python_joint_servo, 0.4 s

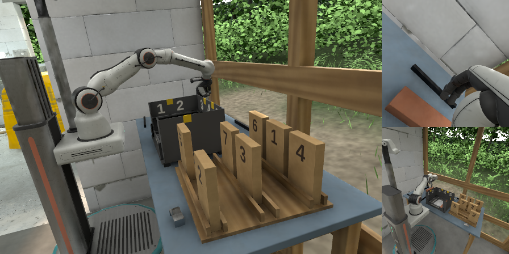R joints -20 59 51 23 69 -113, 747 385 90, 12 3 -99, -5 100 3, 69, tips 21 21 177, 34 112 178, 9 112 177, -14 57 94, -31 56 84. Torso joints 470. Base. Camera 272 -1166 475, 21 92 -32, 96 -26 -11
arm.servo_j([-0.342, 1.027, 0.885, 0.395, 1.204, -1.976])
arm.gripper.move(0.069)
arm.move_thumb(0.021, 0.021, 0.177)
arm.move_index(0.034, 0.112, 0.178)
arm.move_middle(0.009, 0.112, 0.177)
arm.move_ring(-0.014, 0.057, 0.094)
arm.move_little(-0.031, 0.056, 0.084)
torso.move(0.470)
base.move(0.000, 0.000, 0.000)

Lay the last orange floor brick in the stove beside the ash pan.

arm.servo_j([-0.340, 1.023, 0.904, 0.419, 1.177, -1.993])
arm.move_index(0.034, 0.111, 0.178)
arm.move_little(-0.030, 0.056, 0.084)
